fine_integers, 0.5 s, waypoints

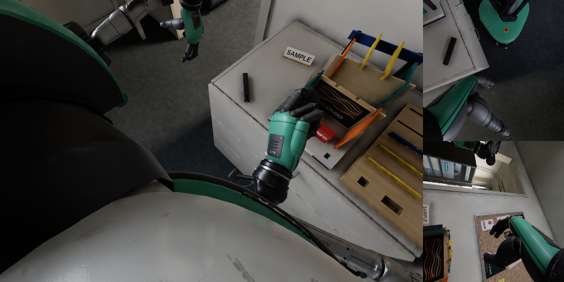R 357 -7 967, 90 -41 -18, 42 64 64, 42, tips 15 18 125, 24 75 125, 6 76 125, -10 40 66, -22 39 60. L 452 454 870, -12 76 -64, 8 65 75, 96, tips 15 12 123, 24 -105 124, 6 -106 125, -10 -40 66, -22 -39 60. Base. Head 34 63. Camera 90 35 1304, 29 26 -92, 56 -83 -5
35746,-726,96745,9457,14832,2083,4213,1487,1824,12467,2354,7503,12532,611,7572,12482,-1015,4002,6615,-2172,3887,5957,45241,45437,87026,-356,-27186,-12534,9600,1508,1224,12301,2385,-10543,12408,621,-10638,12520,-988,-4014,6632,-2168,-3925,5989,0,0,0,5995,10983

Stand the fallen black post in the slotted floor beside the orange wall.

35684,-695,96765,9449,14828,2086,4203,1493,1831,12468,2352,7505,12529,608,7574,12479,-1021,4009,6559,-2150,3883,5961,45198,45445,87046,-354,-27188,-12541,9600,1557,1226,12292,2392,-10548,12406,621,-10617,12523,-989,-4020,6627,-2135,-3941,6006,1203,-1075,626,5983,10980
